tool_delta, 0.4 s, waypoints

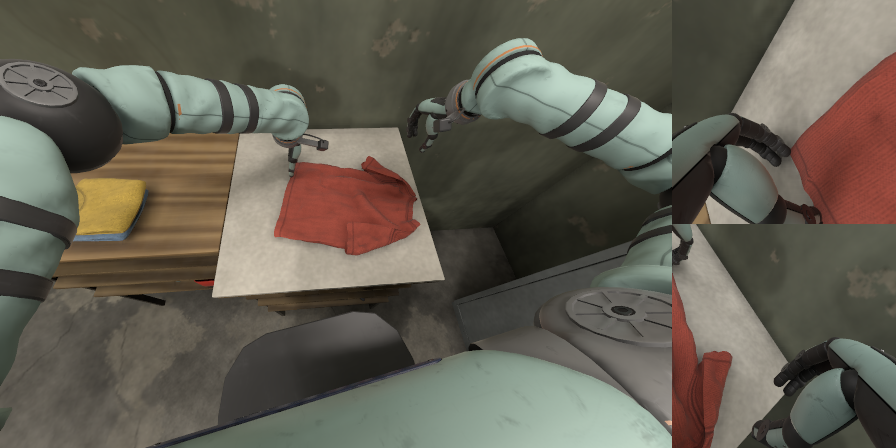R 195 343 399, 0 100 0, -33 0 94, 36, tips 13 15 104, 18 63 105, 4 64 105. L -98 464 425, -15 96 -24, 3 -24 -97, 53, tips 13 -7 104, 18 -72 105, 3 -72 105. Base. Head -14 52. Camera 486, 4 88 47, 100 -4 0

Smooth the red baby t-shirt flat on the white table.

R500500500500501499501t500500500i499500500m500500500 L487486499500500501501t500499500i500498500m500500500 B500500500 E500500
